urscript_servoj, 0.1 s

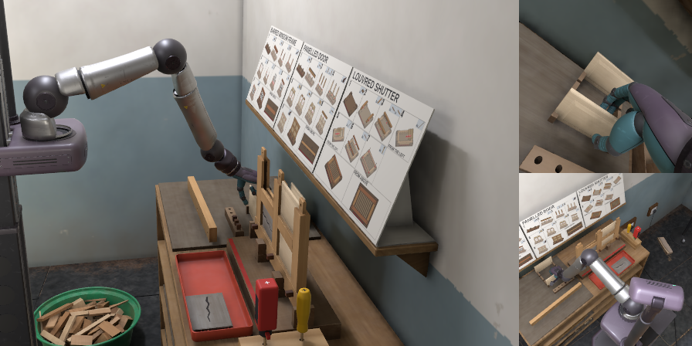R joints -2 73 13 82 32 -26 -32, 683 101 855, 15 0 -99, 99 -4 15, 42, tips 15 18 124, 24 75 125, 6 75 125, -10 40 66, -22 39 60. Torso joints 839. Camera 156 -1708 1653, 27 90 -35, 96 -28 3
servoj([-0.0287, 1.2813, 0.2202, 1.4332, 0.5603, -0.4519, -0.5656])
rq_move(144)
set_thumb([0.015, 0.018, 0.124])
set_index([0.024, 0.075, 0.125])
set_middle([0.006, 0.075, 0.125])
set_ring([-0.010, 0.040, 0.066])
set_little([-0.022, 0.039, 0.060])
set_torso([0.839])

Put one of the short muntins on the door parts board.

servoj([-0.0275, 1.1543, 0.2056, 1.5299, 0.5967, -0.4223, -0.5758])
set_index([0.024, 0.074, 0.125])
set_middle([0.006, 0.076, 0.125])
set_little([-0.021, 0.039, 0.060])
